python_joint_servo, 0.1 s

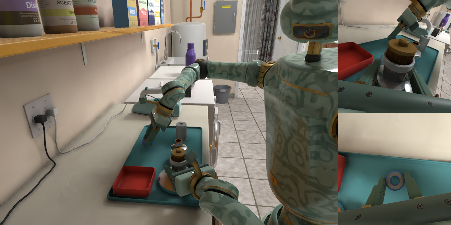R joints 102 43 -96 110 -142 81 40, 585 -158 49, 49 10 -86, 20 -98 -1, 40. L joints 29 36 -35 123 -123 42 -37, 476 28 54, 41 -89 -21, -91 -42 0, 60. Torso joints 236. Base. Camera 492 600 470, 1 -92 -38, -100 0 -3
right.servo_j([1.783, 0.749, -1.676, 1.926, -2.479, 1.412, 0.691])
right.gripper.move(0.040)
left.servo_j([0.499, 0.622, -0.608, 2.153, -2.143, 0.737, -0.641])
left.gripper.move(0.060)
torso.move(0.236)
base.move(0.000, 0.000, 0.000)

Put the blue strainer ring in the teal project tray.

right.servo_j([1.745, 0.749, -1.690, 1.901, -2.527, 1.399, 0.730])
right.gripper.move(0.037)
left.servo_j([0.503, 0.621, -0.611, 2.150, -2.146, 0.744, -0.638])
left.gripper.move(0.054)
